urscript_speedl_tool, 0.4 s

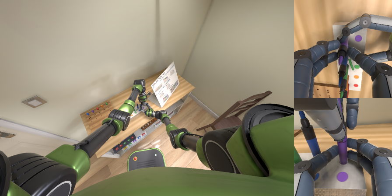R -51 874 480, -64 10 76, 76 0 65, 8, tips 0 -13 145, 12 11 145, -12 12 145. L -50 828 481, -10 99 12, 46 15 -87, 12, tips 0 15 145, 12 -13 146, -12 -14 146. Base. Camera 939, 0 84 54, 100 0 0

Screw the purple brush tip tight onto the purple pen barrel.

speedl(in_tool([0.000, 0.000, 0.000, 0.00, 0.00, 0.00]), a=5) # right
rq_move(255) # right
set_thumb([0.000, 0.000, 0.000]) # right
set_index([0.000, 0.000, 0.000]) # right
set_middle([0.000, 0.000, 0.000]) # right
speedl(in_tool([0.002, -0.001, -0.001, 0.00, -0.26, -2.14]), a=5) # left
rq_move(211) # left
set_thumb([0.000, 0.008, 0.003]) # left
set_index([0.000, -0.006, 0.000]) # left
set_middle([0.000, -0.007, 0.000]) # left
set_base([0.000, 0.000, 0.000])
